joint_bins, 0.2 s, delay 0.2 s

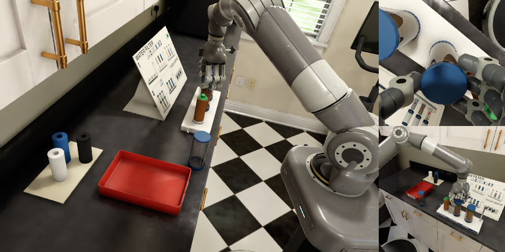R joints 35 54 -52 80 21 79 135, 319 -589 1081, 0 0 -100, -33 94 0, 53, tips 0 -37 175, 30 29 177, 0 40 178, -30 24 176. Torso joints 891. Camera 518 470 1640, -12 -79 -60, -99 4 14

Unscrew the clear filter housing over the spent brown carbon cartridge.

138 120 148 129 114 118 58 64 128 126 129 128 129 128 128 129 128 128 128 128 128
